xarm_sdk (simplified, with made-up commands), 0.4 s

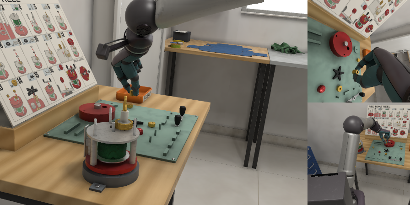R 554 -328 96, -33 -23 -91, 57 -82 0, 1, tips 15 36 124, 16 59 125, 7 45 62, -10 42 56, -22 42 51. Base. Camera 588 554 339, -10 -95 -29, -99 8 8
arm.set_servo_cartesian([554.3, -328.0, 96.2, 179.7, 23.9, 34.5])
arm.set_gripper_position(11)
arm.move_thumb(14.9, 35.6, 124.0)
arm.move_index(16.4, 58.9, 125.3)
arm.move_middle(6.8, 44.8, 62.3)
arm.move_ring(-10.5, 42.2, 55.9)
arm.move_little(-21.9, 41.7, 50.8)
base.move(0.0, 0.0, 0.0)

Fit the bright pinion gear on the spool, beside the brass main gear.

arm.set_servo_cartesian([570.0, -230.6, 161.7, 180.1, 24.1, 35.5])
arm.set_gripper_position(5)
arm.move_thumb(16.1, 45.8, 120.1)
arm.move_index(16.9, 48.0, 121.3)
arm.move_middle(6.8, 44.8, 62.2)
arm.move_ring(-10.7, 42.5, 55.6)
arm.move_little(-21.2, 40.8, 51.3)
base.move(0.0, 0.1, 0.0)
